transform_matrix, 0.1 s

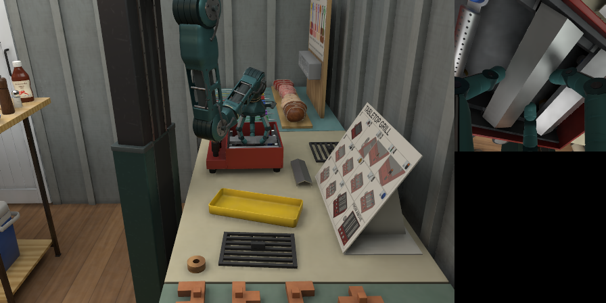R 162 301 83, 2 -12 -99, 26 -96 13, 61, tips 0 -45 152, 32 18 151, -31 18 152. Base. Camera 473 -1065 627, -27 88 -39, 96 28 -3
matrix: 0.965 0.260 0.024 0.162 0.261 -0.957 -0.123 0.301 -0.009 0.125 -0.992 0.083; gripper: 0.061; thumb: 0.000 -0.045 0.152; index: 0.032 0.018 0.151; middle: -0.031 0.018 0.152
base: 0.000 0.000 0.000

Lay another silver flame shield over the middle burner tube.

matrix: 0.965 0.262 0.006 0.162 0.262 -0.963 -0.071 0.301 -0.013 0.070 -0.997 0.080; gripper: 0.046; thumb: 0.000 -0.029 0.150; index: 0.029 0.008 0.150; middle: -0.025 0.006 0.149
